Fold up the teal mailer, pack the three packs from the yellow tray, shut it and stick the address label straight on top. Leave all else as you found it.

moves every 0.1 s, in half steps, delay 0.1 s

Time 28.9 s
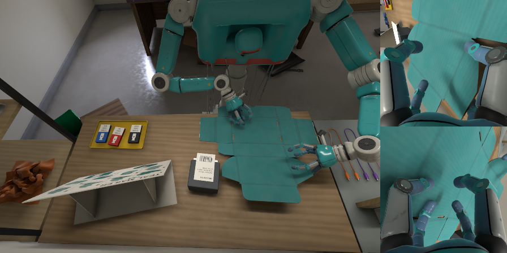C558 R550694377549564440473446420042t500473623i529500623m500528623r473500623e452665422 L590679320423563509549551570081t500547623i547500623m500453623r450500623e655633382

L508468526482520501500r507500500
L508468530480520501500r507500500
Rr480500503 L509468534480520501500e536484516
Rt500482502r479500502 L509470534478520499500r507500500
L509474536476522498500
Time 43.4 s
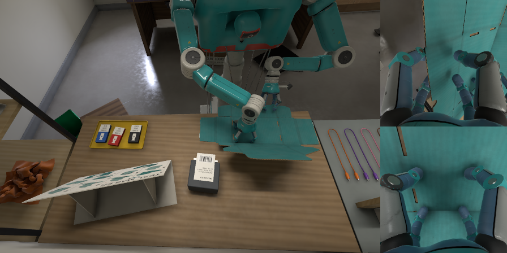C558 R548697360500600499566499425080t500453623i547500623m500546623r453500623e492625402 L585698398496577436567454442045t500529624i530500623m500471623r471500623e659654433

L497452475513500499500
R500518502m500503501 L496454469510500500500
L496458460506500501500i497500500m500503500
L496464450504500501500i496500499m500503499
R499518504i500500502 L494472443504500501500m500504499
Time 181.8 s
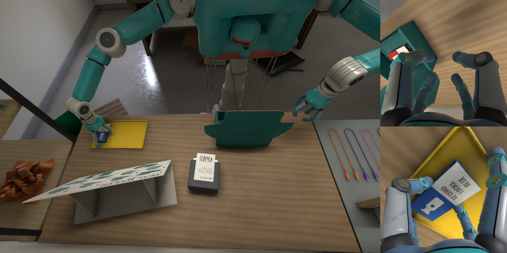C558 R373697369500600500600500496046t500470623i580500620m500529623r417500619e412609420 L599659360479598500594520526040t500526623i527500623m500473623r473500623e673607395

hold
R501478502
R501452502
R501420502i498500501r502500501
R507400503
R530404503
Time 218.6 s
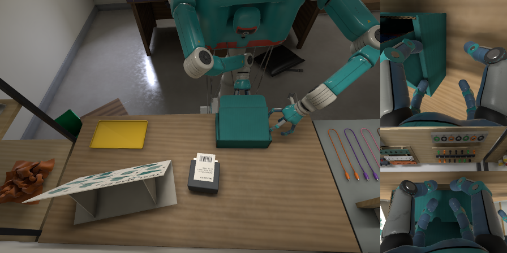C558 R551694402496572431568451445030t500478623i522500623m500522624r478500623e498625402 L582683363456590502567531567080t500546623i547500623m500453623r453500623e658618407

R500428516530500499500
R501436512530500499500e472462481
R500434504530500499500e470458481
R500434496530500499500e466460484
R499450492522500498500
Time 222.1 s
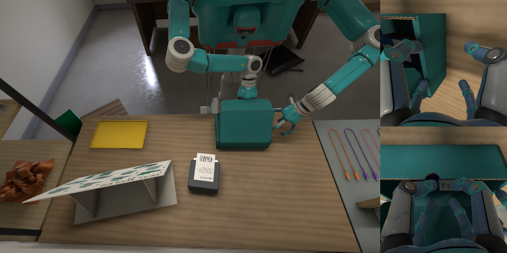C558 R549676377498587450569465436033t500476623i523500623m500523624r477500623e481609395 L581683363456590502566531568080t500546623i547500623m500453623r453500623e657618407

R502492570506500501500t500475500i526500500m500526500r474500500
R504490588512500501500t500474500i528500500m500528500r472500500
R504478590514500498500m500520499e516504502
R501464582512498499500
R500438558514498500500
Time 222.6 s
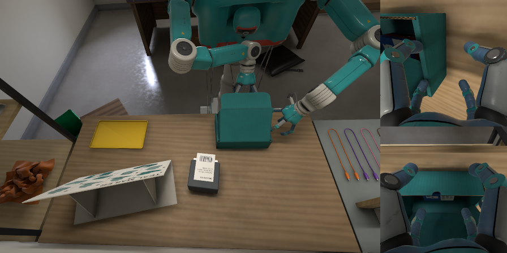C558 R550673397499590457569470434099t500443624i556500624m500556624r444500624e483610395 L581683363456590502567531568080t500546623i547500623m500453623r453500623e658618408

R502416534518500500500
R502404514518500500500
R502404502516500500500
R499412476516500500500
R501426450516500500500
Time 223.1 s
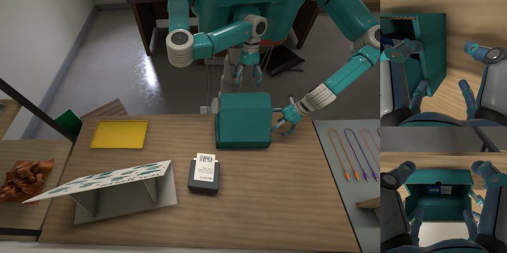C558 R550650404499596472569480431104t500442623i558500623m500559623r442500623e483601393 L581683363456590502567531568080t500546623i547500623m500453623r453500623e658618408

R500456426514500500500
R498482410512500499500
R497496404510500499500
R498498406508498499500
R498498424506498499500
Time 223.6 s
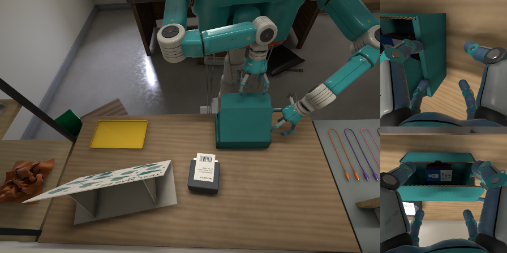C558 R550642382499599483569488429104t500442623i558500623m500559623r441500623e478595393 L581683363456590502567531568080t500546623i547500623m500453623r453500623e658618408

R498498446504500500500 Li492500501m500500499
R499498472
Li492500500
hold
Lm500500501
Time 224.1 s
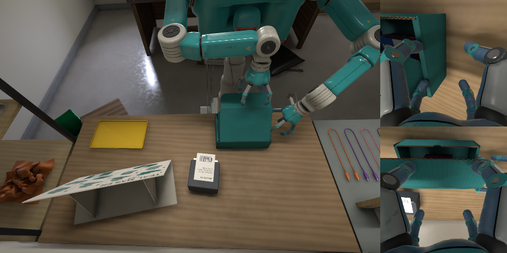C558 R549642372500599486570490429104t500442623i558500623m500559623r441500623e478595393 L581683363456590502567531568080t500546623i547500623m500453622r453500623e657618407

R500502498
R500514486 L500516504498502502500m500501501
R499524474 L500518504499502510500
R500526484 L500520504500500514500
R500522504 L500518504499500512500
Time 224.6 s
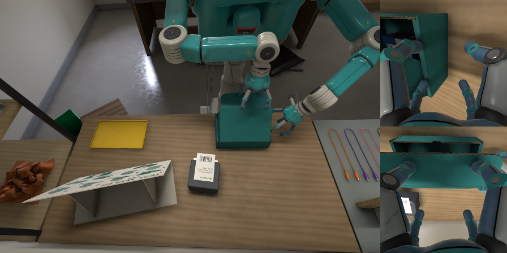C558 R549645369500599486570490429104t500442623i558500623m500559623r441500623e479596393 L581684362451587502565535567080t500546623i547500623m500453623r453500623e658620409

R500524518 L502516504501500506500
R498530520e498510500
R500538520e496516502 Li492500501
R500544520
R500550518
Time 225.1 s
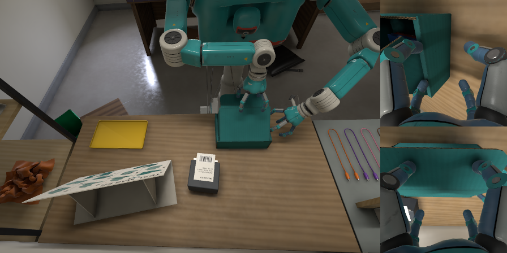C558 R549654373500599486570490429104t500442623i559500623m500559623r441500623e478600393 L581685363444583503562540568080t500546623i547500623m500453623r453500623e660623411

R499554512498500500500
R500546504490500501500i499500500
R500536498482500500500
R499526492480500500500i498500500 Lm500501501
R498520484484500502500
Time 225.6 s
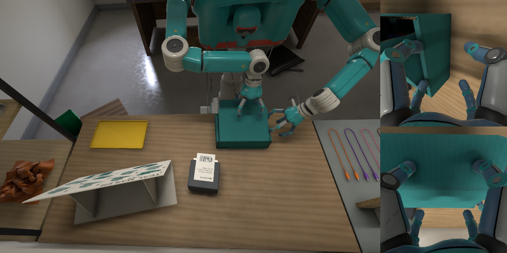C558 R549667375500597478570484430104t500442623i560500623m500559623r441500623e478607395 L581685363444583503562540568080t500546623i547500623m500453623r453500623e660622411

R500512478494500501500i497500500
R499506472504502500500 L500514504
R499502470512502499500
R499504470516500500500i497500500 Lm500501500
R499506474518500500500
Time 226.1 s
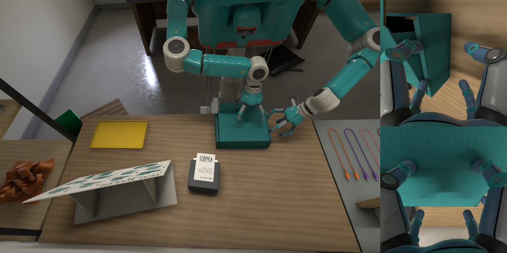C558 R549669368500598479569485430104t500441623i560500623m500559623r441500623e479609395 L581684363444583503562540568080t500546623i547500623m500453624r453500623e660622411

R500506478516500500500i497500501 Li492500500
hold
R500500498502500500500i500500501
hold
Ri501500500
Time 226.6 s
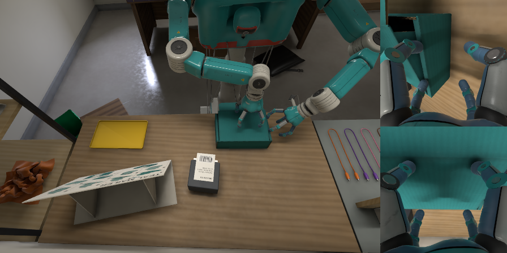C558 R549671365500599488570492429104t500441623i558500623m500559623r441500623e481609395 L581685363444583503562540568080t500546623i547500623m500453623r453500623e660622411

R501496506498500500500t500496500i505500500m500504500r496500500
R500486536486500502500t500487500i516500499m500513500r487500500
R501476566474500501500t500490501i519500498m500513500r486500500
R501484580466500502500t500493500i513500499e486490498
R500504576466502502500t500496499i503500500r497500500 Lm500502500
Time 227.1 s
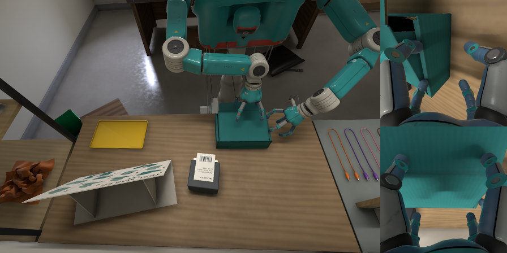C558 R549667374500597475570483430126t500431624i574500622m500571623r428500623e478608395 L581685363444583503562540568080t500546623i547500623m500453623r453500623e660622411

R499532563468500501500t500497499i497500501m500501500
R499550546474500501500
R501546526482500500500
R501530508490500499500
R500514500
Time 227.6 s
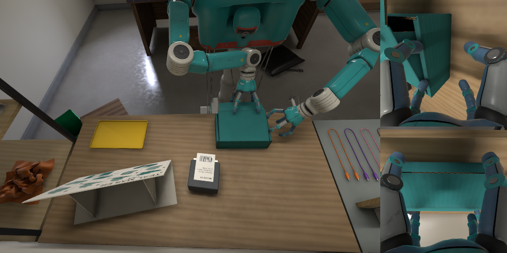C558 R549677387499588453570467436126t500427623i573500623m500573623r427500623e480614396 L581685363444583503562540568080t500546623i547500623m500453623r453500623e660623411

Li491500500
hold
hold
R497496492506500501500
R496494484512502501500
R496490482504502500500
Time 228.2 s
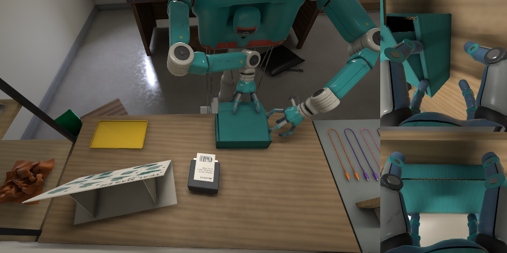C558 R549678386499589454570468436126t500427623i573500623m500573623r427500623e480615397 L581685363444583503562540568080t500546623i547500623m500453623r453500623e660623411

R498486484494500499500
R500480484492500501500
R500478480492500501500
R499480476496500500500
R499482472500500500500i499500501
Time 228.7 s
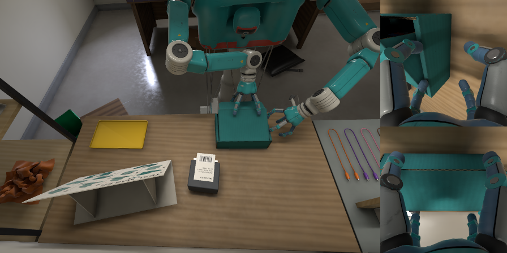C558 R549674381498588452569466436126t500427623i574500623m500573623r427500623e479612396 L581685363444583503562540568080t500546623i547500623m500453623r453500623e660623411

R499486470 Lm500503501
R499490472502500500500t500502501i498500501e496484496
R498494480
Ri497500501
Ri497500501
